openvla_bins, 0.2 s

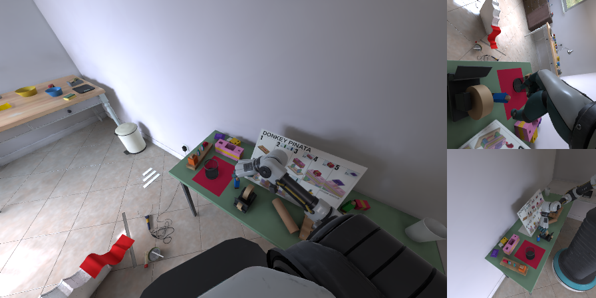R 87 130 729, -3 35 94, -100 5 -5, 36, tips 15 12 124, 15 82 126, 6 43 74, -10 40 66, -22 39 59. Base. Head -25 46. Camera 769, 0 -69 -72

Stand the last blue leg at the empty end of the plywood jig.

128 128 128 128 128 128 95 128 128 128 128 128 128 128 128 128 128 128 128 128 128 128 132 134 133 128 128
